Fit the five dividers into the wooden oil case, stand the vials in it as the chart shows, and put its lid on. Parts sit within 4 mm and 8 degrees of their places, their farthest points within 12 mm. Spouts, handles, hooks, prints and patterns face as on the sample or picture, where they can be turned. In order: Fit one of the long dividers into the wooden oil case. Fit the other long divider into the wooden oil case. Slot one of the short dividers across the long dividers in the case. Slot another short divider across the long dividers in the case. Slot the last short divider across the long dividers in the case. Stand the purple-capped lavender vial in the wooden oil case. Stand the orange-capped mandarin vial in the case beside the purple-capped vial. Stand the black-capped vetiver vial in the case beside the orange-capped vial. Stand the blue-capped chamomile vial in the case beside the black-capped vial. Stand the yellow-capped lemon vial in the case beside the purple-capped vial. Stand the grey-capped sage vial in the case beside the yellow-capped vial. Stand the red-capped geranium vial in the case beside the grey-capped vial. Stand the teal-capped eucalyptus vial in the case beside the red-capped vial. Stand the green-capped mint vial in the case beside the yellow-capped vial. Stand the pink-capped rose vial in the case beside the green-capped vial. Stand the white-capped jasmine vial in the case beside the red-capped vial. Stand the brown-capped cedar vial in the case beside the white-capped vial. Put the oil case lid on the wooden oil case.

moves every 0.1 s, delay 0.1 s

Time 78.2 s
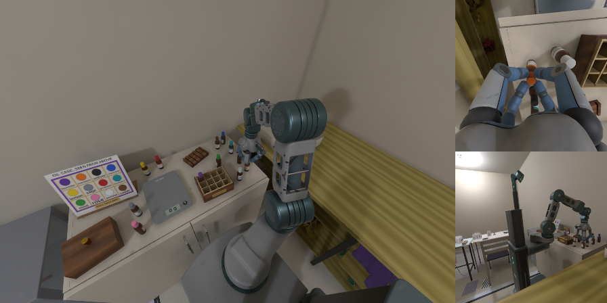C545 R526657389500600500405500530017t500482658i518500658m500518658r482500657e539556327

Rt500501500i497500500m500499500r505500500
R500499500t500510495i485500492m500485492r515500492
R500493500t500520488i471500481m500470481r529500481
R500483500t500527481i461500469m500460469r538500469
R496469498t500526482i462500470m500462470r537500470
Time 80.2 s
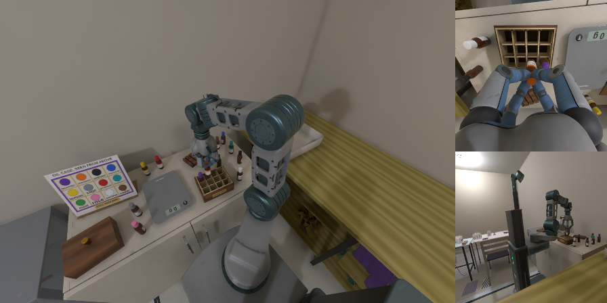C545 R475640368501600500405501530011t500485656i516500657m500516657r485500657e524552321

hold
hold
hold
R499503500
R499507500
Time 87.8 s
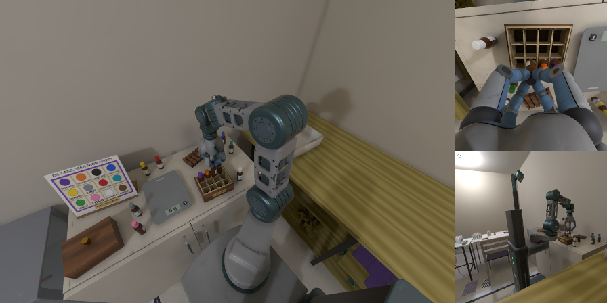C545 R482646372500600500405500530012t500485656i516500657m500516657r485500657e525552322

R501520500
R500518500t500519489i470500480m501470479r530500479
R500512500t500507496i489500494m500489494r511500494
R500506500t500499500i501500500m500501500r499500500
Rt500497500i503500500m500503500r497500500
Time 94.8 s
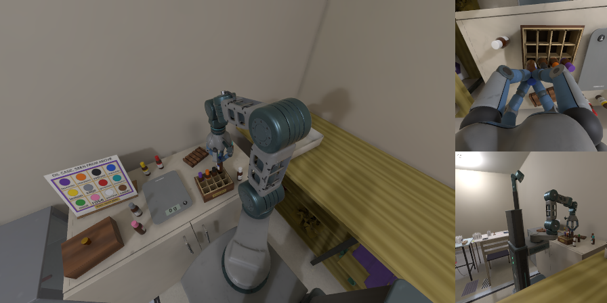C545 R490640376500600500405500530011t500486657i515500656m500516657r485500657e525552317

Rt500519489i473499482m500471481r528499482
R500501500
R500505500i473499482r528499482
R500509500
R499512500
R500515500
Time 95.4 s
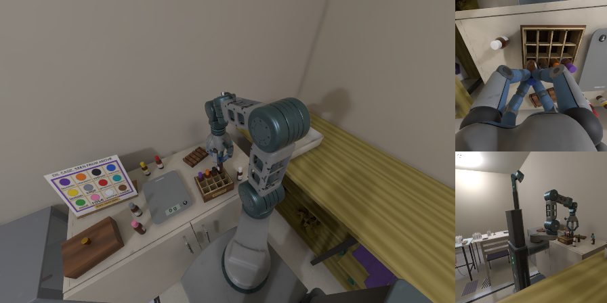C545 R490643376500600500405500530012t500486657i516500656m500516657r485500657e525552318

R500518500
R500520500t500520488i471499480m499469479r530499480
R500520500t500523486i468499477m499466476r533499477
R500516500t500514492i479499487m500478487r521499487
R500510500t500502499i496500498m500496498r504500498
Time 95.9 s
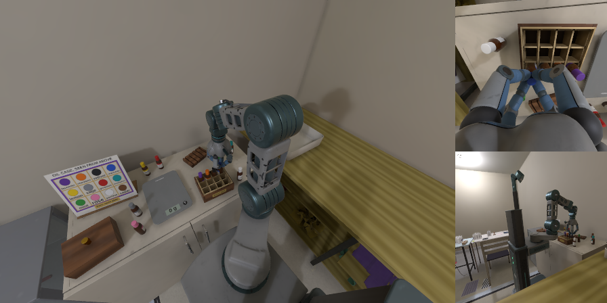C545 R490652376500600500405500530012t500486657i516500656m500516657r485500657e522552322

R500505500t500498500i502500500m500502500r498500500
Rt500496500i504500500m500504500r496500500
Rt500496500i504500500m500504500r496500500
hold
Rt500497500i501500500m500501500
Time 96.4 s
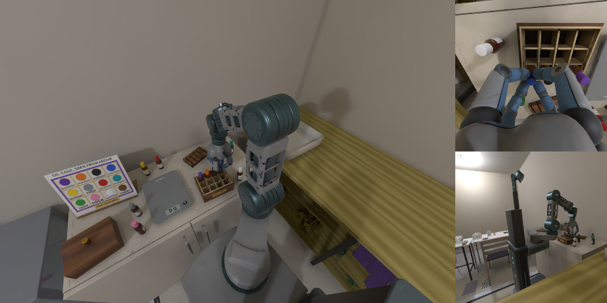C545 R490654376500600500405500530022t500481657i520500657m500521657r480500657e522552323

R500499500i501500500r499500500
R500493500t500498500r499500500
R500485500t500496500i504500500m500504500r496500500
R497481500t500496500r496500500
R492481500r496500500
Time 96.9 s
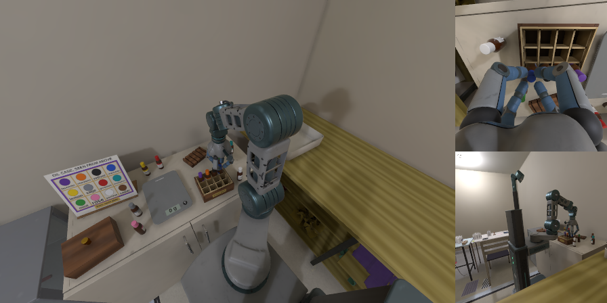C545 R489648376500600500405500530030t500475657i524500657m500524657r476500657e523552320

R478487501i502500500
R462493503
R449497504
R444498503
R443499503
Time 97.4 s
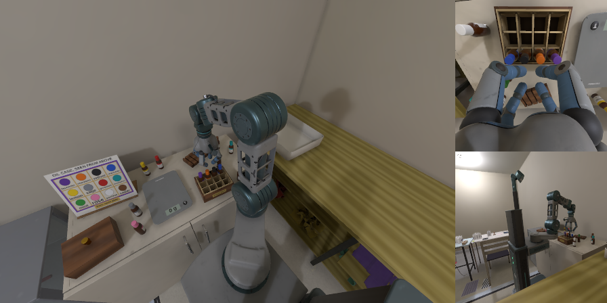C545 R470645377500600500405500530032t500475657i525500657m500525657r474500657e512552326

R443500503
R443500504
R443500504e462510517
R443500503
R443501503
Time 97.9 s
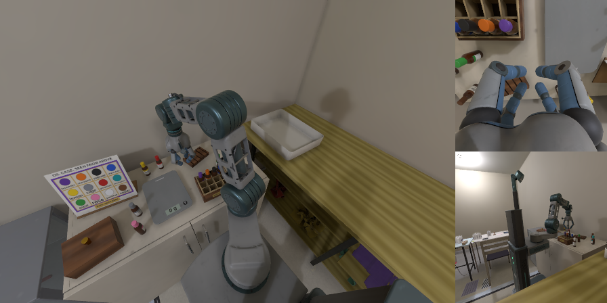C545 R440645379501600500405501530032t500475657i525500657m500525657r474500657e491557335

R443501503
R443502504
R444502504
R443502504
R444503503
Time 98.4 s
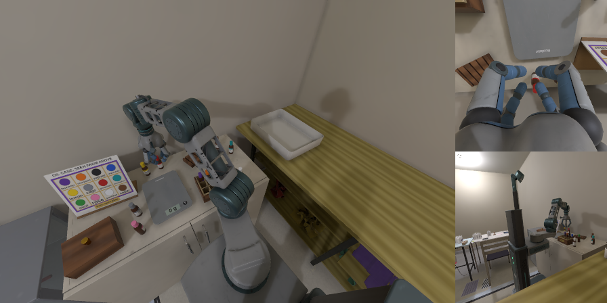C545 R410646381501600500405501530032t500475657i525500657m500525657r474500657e467566340

R446503503
R457504503
R471505502
R486503501
hold
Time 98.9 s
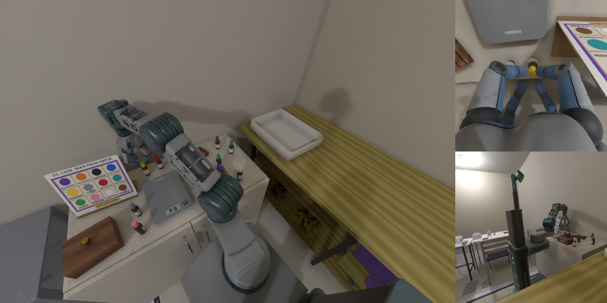C545 R391648382501600500405501530032t500475657i525500657m500525657r474500657e450577342

hold
hold
R501505500
R501512499
R501517499
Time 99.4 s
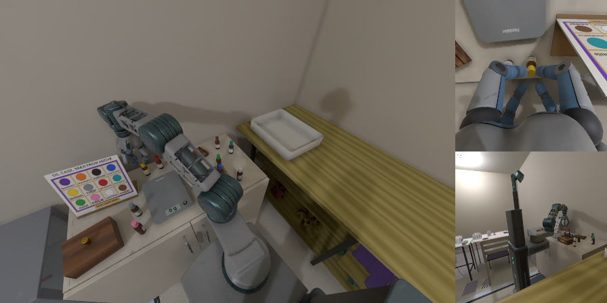C545 R391650382500600500405500530032t500475657i525500657m500525657r474500657e450577342

R500519499t500504500i497500500m500496500r504500500
R501514500
R500508500t500504500i497500500m500496500r504500500
Rt500505500i497500500m500496500r505500500
R500501500i497500500m500496500
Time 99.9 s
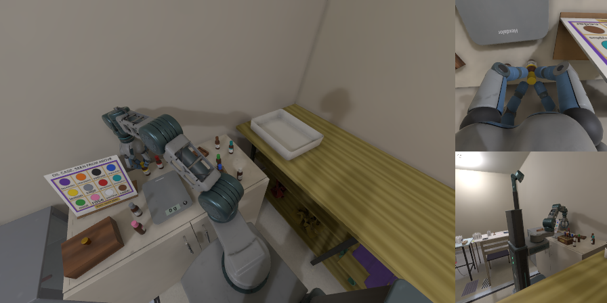C545 R391656382500600500405500530022t500480657i522500657m500521657r479500657e450578343

Rt500505500i497500500m500496500r505500500
Rt500505500i496500500m500496500r505500500
Rt500505500m500495500r505500500
R500495500t500499500i496500501m500501500r499500500
R500488500t500502499i499500500m500497499r502500499
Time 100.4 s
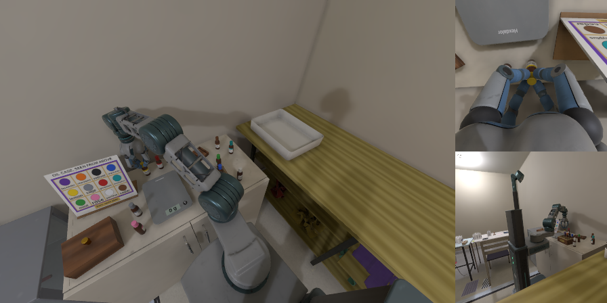C545 R391656382500600500405500530016t500484658i518500657m500518658r483500658e450578342

R502483499t500512493i485500492m500482490r518500490
R507481498t500522487i472500481m500468480r532500480
R518481495t500522487i471500480m500468479r532500479
R532481490t500523486i468500478m500465476r534500476
R543481486t500525483i466500474m500462472r537500472
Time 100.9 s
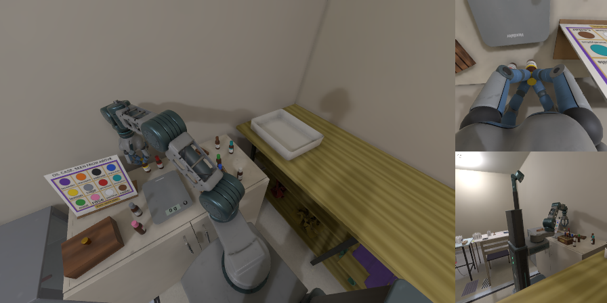C545 R398647379500600500405500530012t500486657i516500656m500517657r485500657e458570340

R549481484t500526482i464500472m500461470r538500470
R550482484
R551483483t500526483i464500473e550479487
R551484483
R552484484
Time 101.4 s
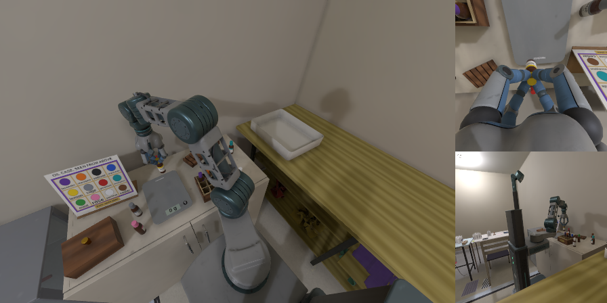C545 R424638371499600501405499530011t500486656i516500656m500516657r485500657e483557332

R551484484
R551484483
R552485483
R552486483
R552487484
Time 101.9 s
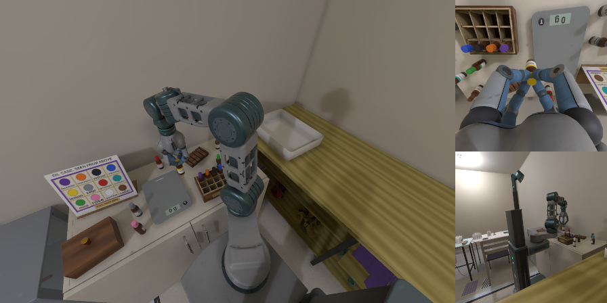C545 R450630362499600501405499530011t500486656i516500656m500516657r485500657e509552321

R551489484
R544494486
R532500489
R519511494
R508525498t500523486i467500476m500463473r535500474
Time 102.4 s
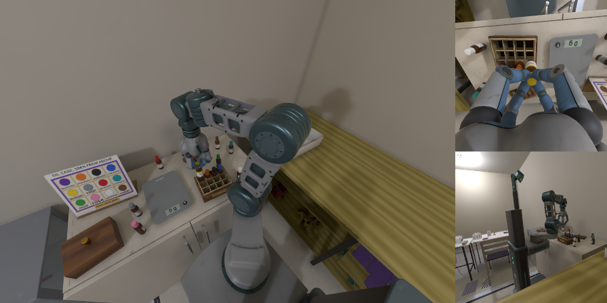C545 R470629356499600501405499530011t500486656i516500656m500516657r485500657e526552311

R502530500t500518490i474500483m499470481r528500482
R500526500t500521488i471500479m499467477r532500478
R500516500t500523486i467500476m499464474r535500475
R500507500t500526483i464500472m499461469r538500470
Rt500524485i467500475m499463473r536500474
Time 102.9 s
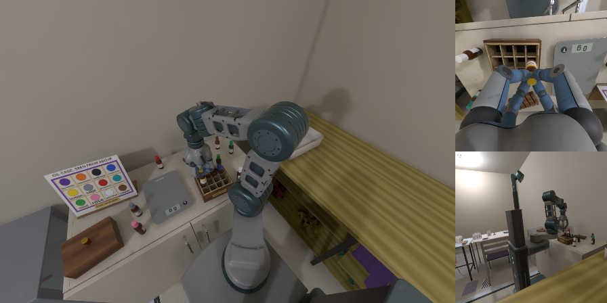C545 R471640356500600500405500530011t500486657i516500656m500516657r485500657e524552313

Rt500518489i474500482m499470480r529500481
Rt500518490i474500483m499471481r528500482
R500500500m499471481
R500503500m499471481
R499507500
R499511500
R500514500
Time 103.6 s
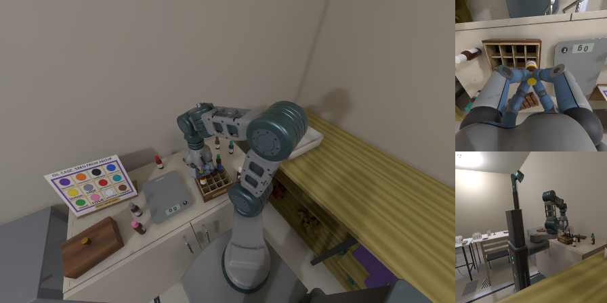C545 R470642356500600500405500530012t500486657i516500656m500516657r485500657e523552314

R500518500
R500520500t500520489i472500481m499469479r530500480
R500520500m499469479
R501518500t500516491i477500485m499474484r525500484
R501512500t500505498i492500496m500491496r509500496
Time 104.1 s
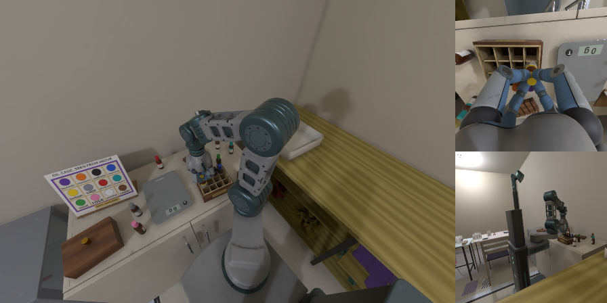C545 R471652356500600500405500530012t500486657i516500656m500516657r485500657e519552317

R500506500t500499500i501500500m500501500r499500500
Rt500497500i503500500m500503500r497500500
Rt500496500i504500500m500504500r496500500
R500501500
Rt500498500
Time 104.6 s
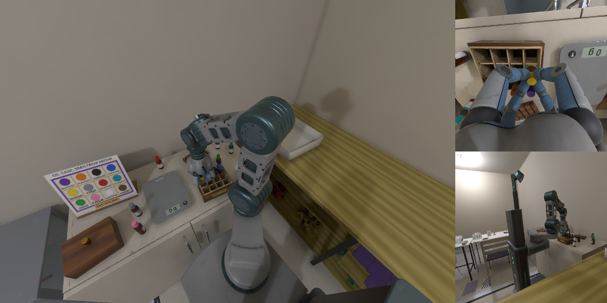C545 R471654356500600500405500530019t500482657i520500656m500520658r481500657e518552317

Ri499500500
R500495500t500498500i500500501r498500500
R500487500t500498500i501500501
R498481499t500495500i505500501m500504500r495500500
R495481498t500495500
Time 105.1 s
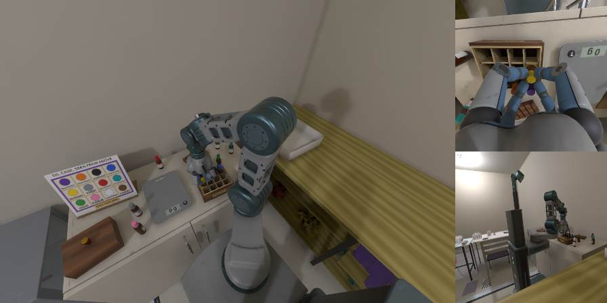C545 R471651356500600500405500530024t500479657i521500657m500522658r479500657e520552315

R484485494
R470491487
R456495481r499500500
R450498478
R448499477
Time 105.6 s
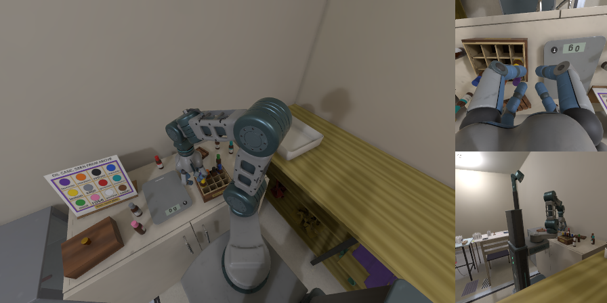C545 R456645350500600500405500530032t500474657i525500658m500525658r475500658e512552317

R447500477
R446500477
R447501477
R447502477
R447502478
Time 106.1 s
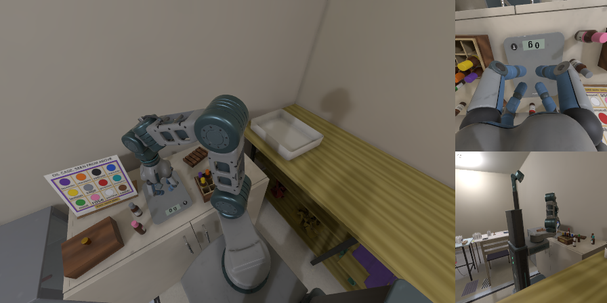C545 R428645338501600500405501530032t500474657i525500658m500525658r475500658e489552319

R448502478
R449503478e457509498
R457505481
R470506487
R483504493
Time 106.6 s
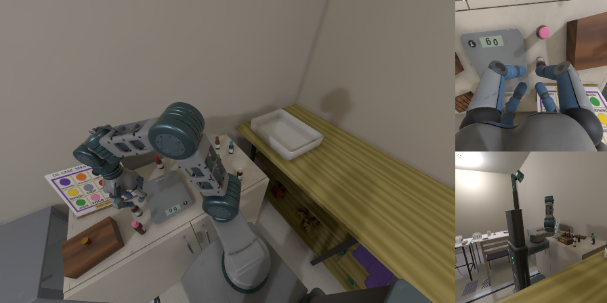C545 R403648327501600500405501530032t500474657i525500658m500525658r475500658e468557317

hold
R499500500
hold
hold
R500505501
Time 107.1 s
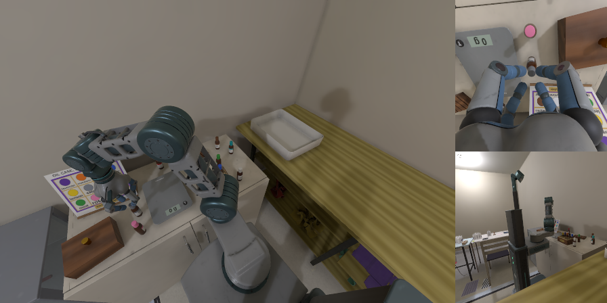C545 R400648326500600500405500530032t500474657i525500658m500525658r475500658e467557317

R499512501
R499517501
R500519500t500504500i494500500m500494500r505500500
R500514500
R500508500t500505500i494500500m500494500r505500500
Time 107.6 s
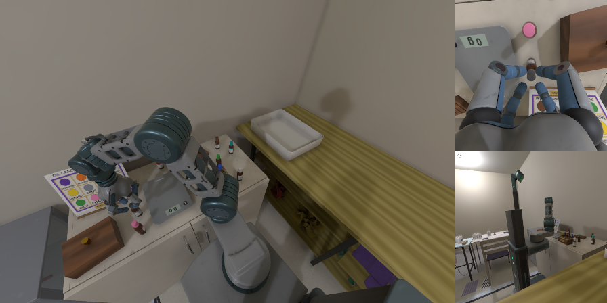C545 R400655326500600500405500530028t500476657i523500658m500523658r477500658e464559317

Rt500505500i494500500m500494500r505500500
Rt500505500i494500500m500494500r505500500
Rt500505500i494500500m500494500r505500500
Rt500501500i498500499m500498499r502500499
Rt500510494i483500490m500483490r517500491
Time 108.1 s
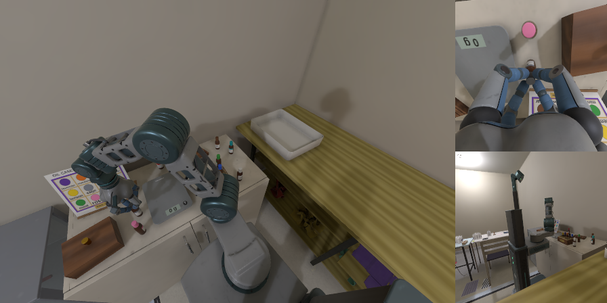C545 R400656326500600500405500530016t500482658i517500659m500517659r482500658e464559317

R500497500t500520487i468500478m500468478r531500479
R500489500t500526482i460500468m500460468r540500469
R503480501t500525484i461500470m500461470r539500471
R509473504i462500470m500462470r538500471
R519470509
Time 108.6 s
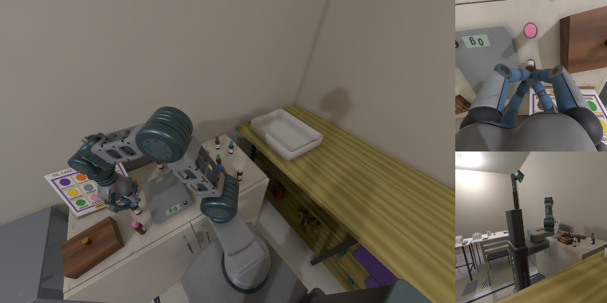C545 R402649327500600500405500530012t500484656i514500657m500515657r484500657e468557317

R532470514
R541473518
R546477520
R548482520
R549484521
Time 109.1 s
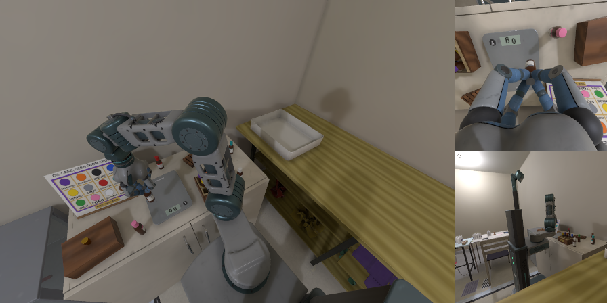C545 R422636336499600500405499530012t500484656i514500657m500515657r484500657e490552318

R549486522
R549488522
R550489521
R550490521
R550492522
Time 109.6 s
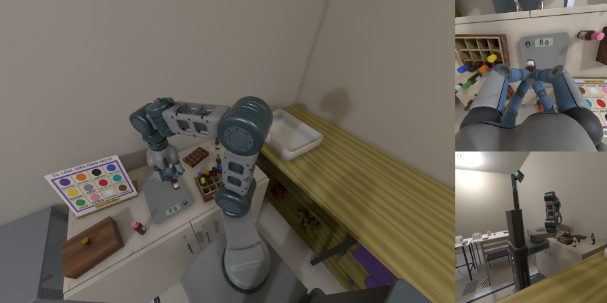C545 R451630348499600500405499530012t500484656i514500657m500515657r484500657e512552315

R550493522
R550494522
R549495521
R542498518
R531502514
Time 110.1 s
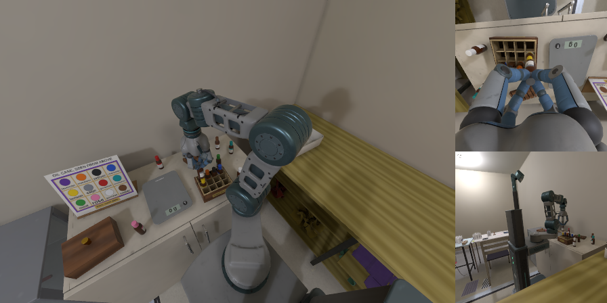C545 R474627358499600500405499530012t500484656i514500657m500515657r484500657e527553309

R518512508
R507525503
R502530501
R500526500
R500516500
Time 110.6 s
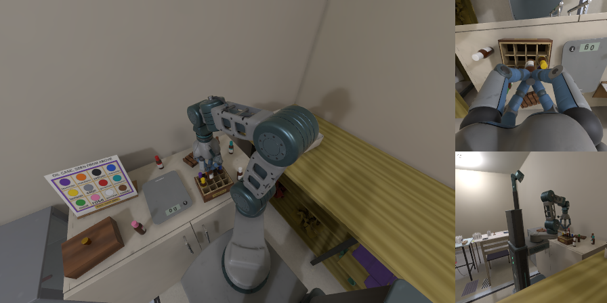C545 R479639360500600500405500530012t500484656i514500657m500515657r484500657e527552310

R500507500
hold
Rt500524485m499462470r539500470
hold
R499500499
R498503499e501500504
R498507500
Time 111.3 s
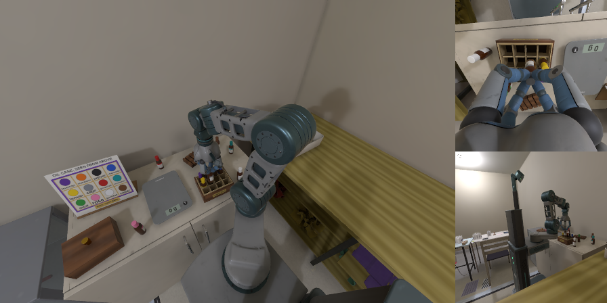C545 R478641360500600500405500530012t500484656i514500657m500515657r484500657e526552311

R499511501
R499514500
R500517500
R501520500
R501520500
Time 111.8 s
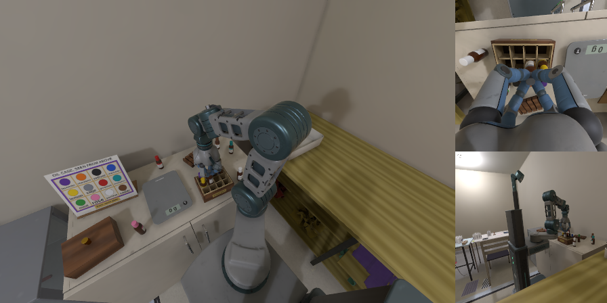C545 R478648360500600500405500530012t500484656i514500657m500515657r484500657e524552314

R500518499t500518489i470500479m499470479r531500479
R500512500t500506497i489500494m500489494r511500494
R500506500t500499500i501500500m500501500r499500500
Rt500497500i503500500m500503500r497500500
Rt500497500i503500500m500503500r497500500
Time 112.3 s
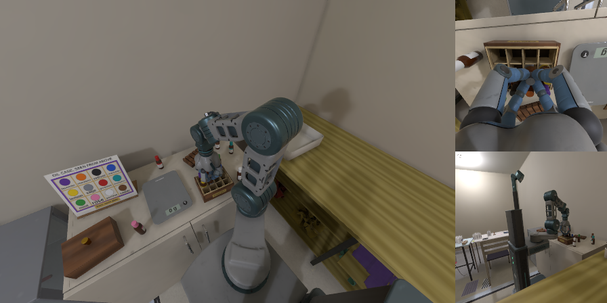C545 R478654360500600500405500530016t500482656i516500657m500516657r482500657e522552316

hold
R500500500
Ri502500500m500502500
hold
R500493500t500501500i502500500m500502500
